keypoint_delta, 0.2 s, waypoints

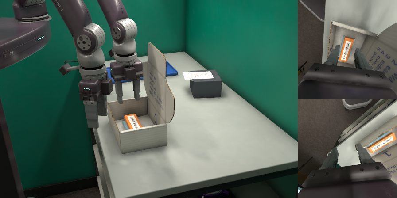R -157 444 825, -1 100 0, 22 0 98, 60. L -84 474 1013, 0 100 0, 93 0 36, 47. Base. Camera 585, -2 43 90, 100 4 0

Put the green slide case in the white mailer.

R500500500501500500501500500 L478497551498501506504501493 B500500500
